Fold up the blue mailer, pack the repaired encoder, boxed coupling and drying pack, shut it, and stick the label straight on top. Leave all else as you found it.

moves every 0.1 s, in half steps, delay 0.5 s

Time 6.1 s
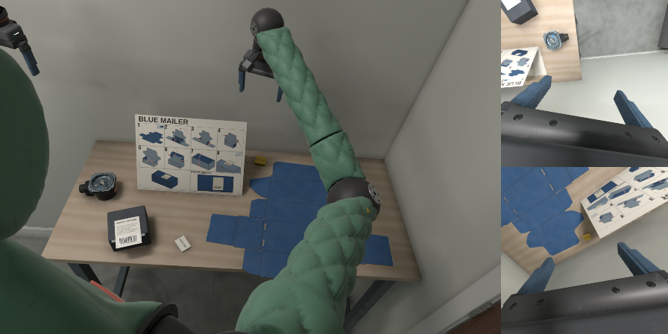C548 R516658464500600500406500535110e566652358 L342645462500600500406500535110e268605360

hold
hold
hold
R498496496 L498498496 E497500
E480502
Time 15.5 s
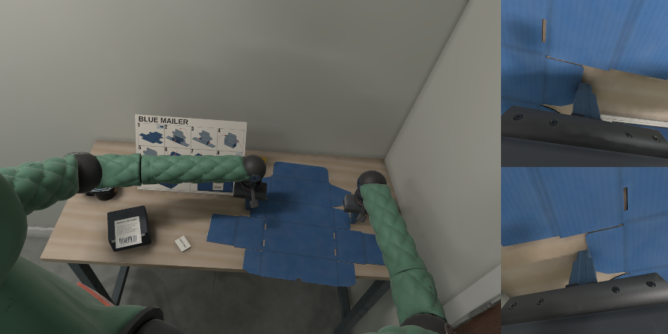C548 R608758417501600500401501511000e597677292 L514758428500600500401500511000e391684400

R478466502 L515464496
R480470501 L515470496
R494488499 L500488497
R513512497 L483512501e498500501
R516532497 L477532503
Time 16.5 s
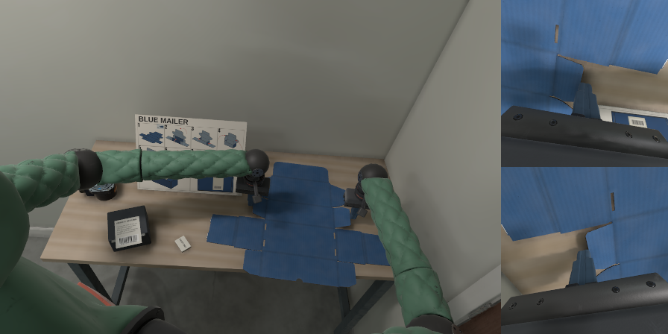C548 R607751417501600500401501511000e599676291 L515751427500600500401500511000e391683402

hold
hold
L499498498
hold
hold
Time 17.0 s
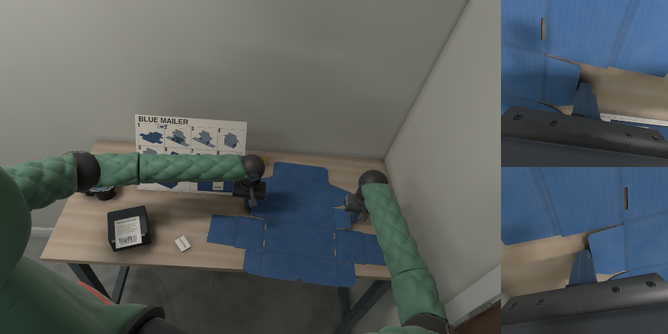C548 R609757417500600500401500511000e598677292 L513757428501600500401501511000e389684401

hold
R496496498 L505498496
R492496499 L511498494
R489484499 L513484494
R484470500 L512470495
R477462501 L517462496
R471464503 L520464496
R467468504 L525468495
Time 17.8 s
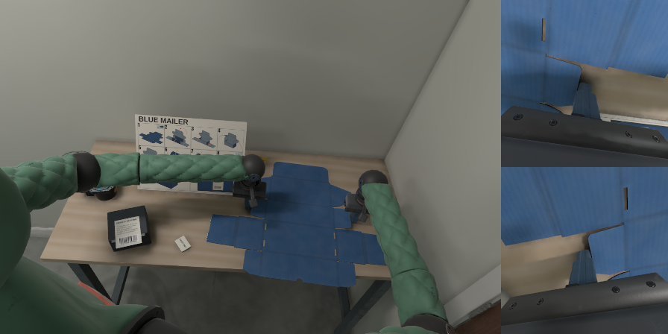C548 R609757417500600500401500511000e598677292 L513757428501600500401501511000e390684400

R465474505 L529472494
R463480505 L532478495
R460486505 L535484495e550488501
R454494504 L537494495
R450502505 L543502493
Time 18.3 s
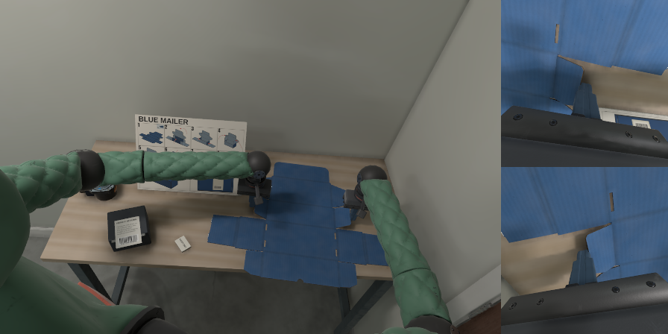C548 R607752417501600500401501511000e599676291 L517752427500600500401500511000e393683401

R450508505 L542510491
R454510504 L540510493
R462518501e481510524 L533516496
R463524502 L530522496
R473528502 L523528497
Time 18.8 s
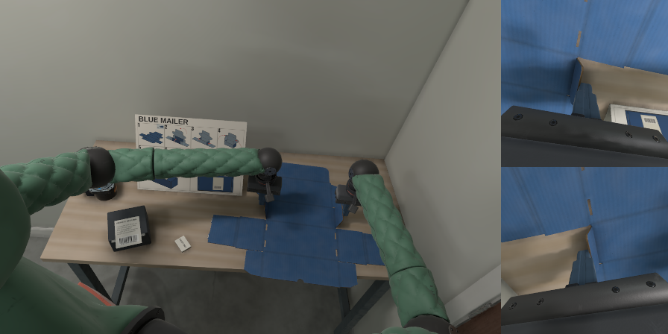C548 R597747418501600500401501511000e598677291 L526747426500600500401500511000e401680402

R480528501 L516528494
R489516499 L506518498
hold
R496498498 L499498498
hold
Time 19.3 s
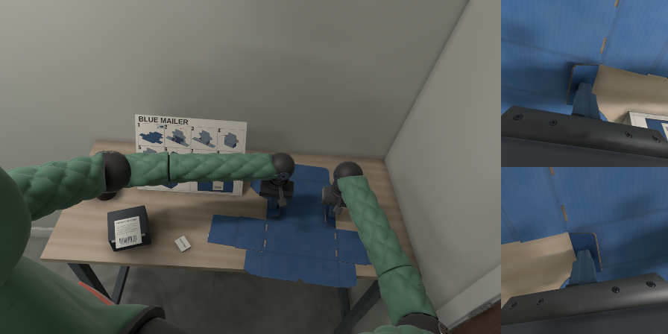C548 R587751419500600500401501511000e595680293 L536751425500600500401500511000e412681399

R496494498 L499494498
R496474498 L499474498
R497450500 L497450497
R499426498 L496426498e507474521
R499416496 L493418495e505472522
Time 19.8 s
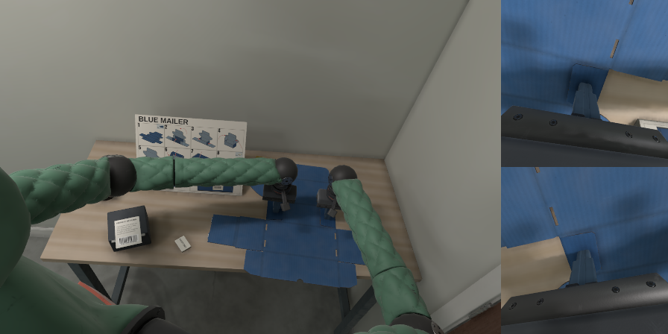C548 R585756419500600500401500511000e593682293 L539756425501600500401500511000e415682397

R504422483 L486422486e498478520
R510438465 L477440469
R519464445 L466464453
R527482429 L456482438
R534494410 L444496422
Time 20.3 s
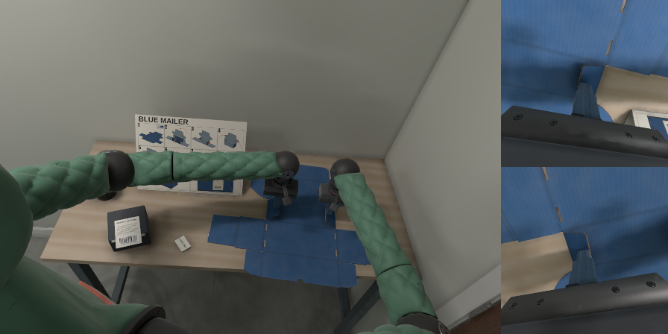C548 R585746419500600500401500511000e595679293 L539745424501600500401501511000e414680399

R540494394 L435498409e448526491
R542496388 L430498402e447526489
R542496390 L431498404e450526487
R540498394 L432500405e455528483
R538500404 L438502416e460524483
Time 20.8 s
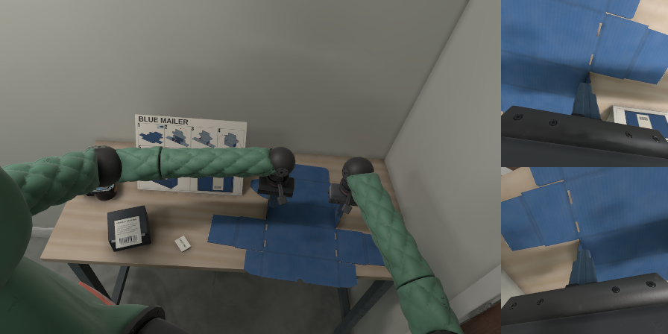C548 R590735407500600500401500511000e602674283 L531735414501600500401501511000e406679402

R530512421 L448516431
R525532433 L457534442
R516554456 L471558462
R506568479 L488570482
R499574493e484532516 L496574493e506518482
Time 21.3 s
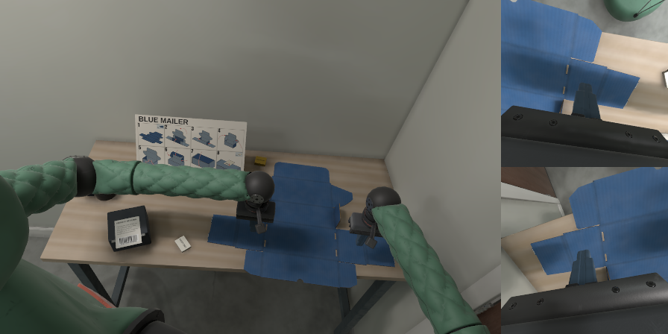C548 R601735380500600500401500511000e612666256 L515735389501600501401501511000e389686399

R497566497 L499566498
R499550498 L499550498
R496534498 L499534498
R497516497 L497516497
hold
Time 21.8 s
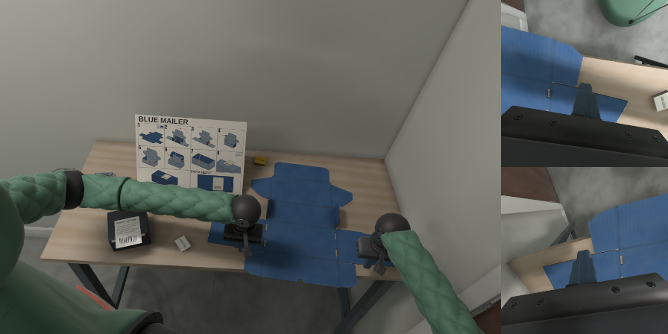C548 R606747368500600500401500511000e614662245 L508748379501600500401501511000e382693393

hold
L497500500
R496496501
R488496502 L504500499
R480496501 L509500498
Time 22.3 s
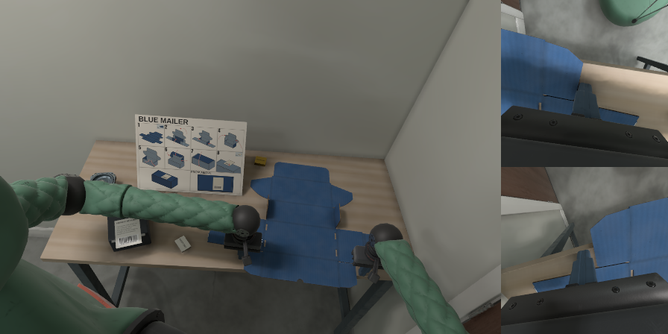C548 R606758368500600500401500511000e611667246 L508758379501600500401500511000e382696390

R484496500 L510500497
R492496499 L506500498
R493494501 L504496499
R492490499 L504492499
R492482499 L504484499
R489476499 L505474496
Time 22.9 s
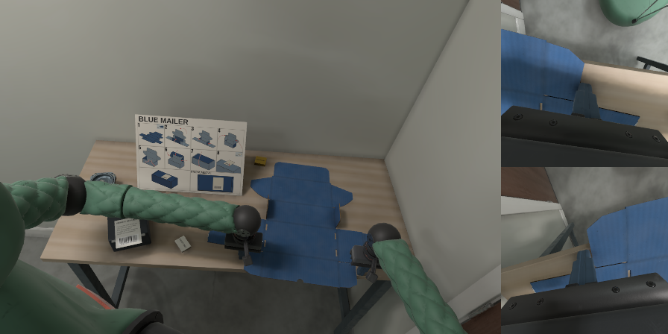C548 R605758368500600500401500511000e611667246 L509758379500600500401500511000e383696390

R484470500 L507468496
R482466500 L510466497
R478466502 L516464497
R478472502 L516468497e525488511
R494492499 L500488500
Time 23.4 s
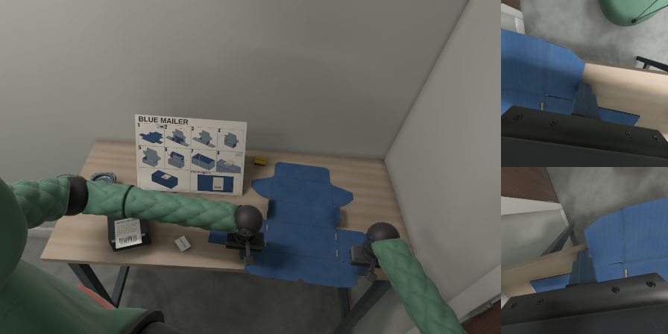C548 R604757368501600500401501511000e611667246 L509758379500600500401500511000e384696390

R513514497 L483512501
R517534496 L477534501
R510540497 L483540498
R503528497 L492528499
hold
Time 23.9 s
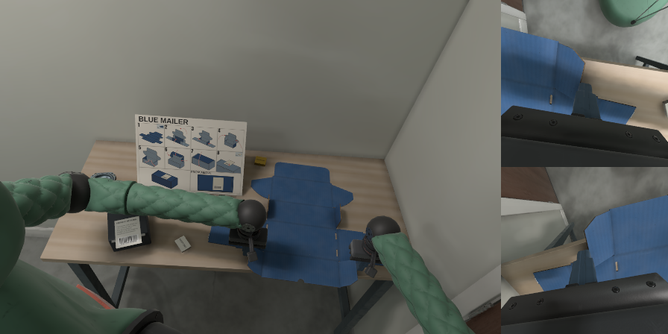C548 R602749368501600500401501511000e612665246 L512750378500600500401500511000e386694392

hold
hold
hold
hold
R494498499 L503498500
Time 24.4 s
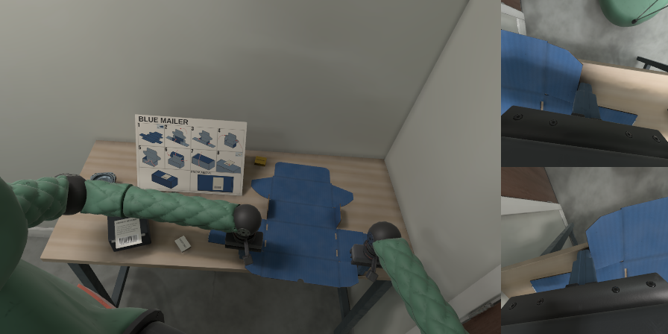C548 R604756368500600500401500511000e611667246 L509756379501600500401501511000e382696390

R489496499 L510498500
R486484499 L513484497500502500500
R484470500 L513470497
R478466502 L517462496
R473468502 L520464496
R468472503 L526468494e538488508
R464474504 L529472494
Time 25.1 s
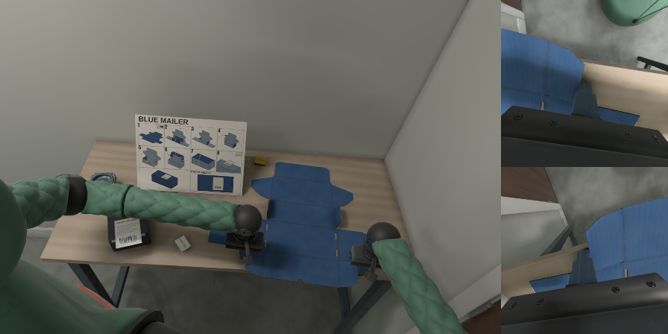C548 R604757368500600500401500511000e611667246 L509757379501600500401501511000e383696390

R463480505 L532480495
R460486505 L535486495
R454494504 L540494493
R451500504 L543502493
R451506504 L542508491
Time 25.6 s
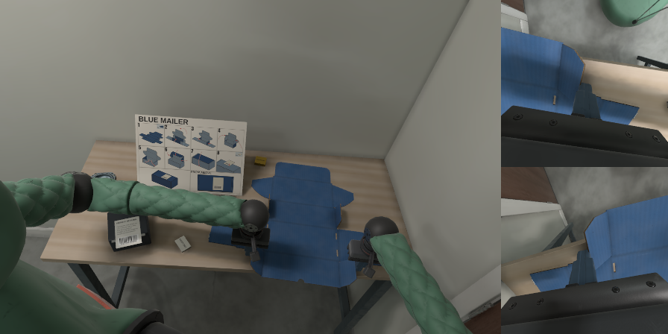C548 R601750368501600500401501511000e612665246 L513750379500600500401500512000e388694392

R456510503 L539512494
R458518503 L535518495
R463526502 L530524496
R473528502 L522528495e534502490
R480528501e488518517 L515528496e526502491
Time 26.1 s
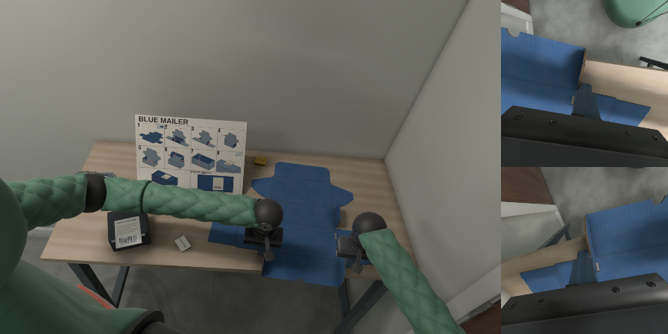C548 R591747369500600500401500511000e611667247 L523747378500600500401500512000e398694391

R487518500 L509518498
hold
hold
hold
R499472498500502500500 L497474500
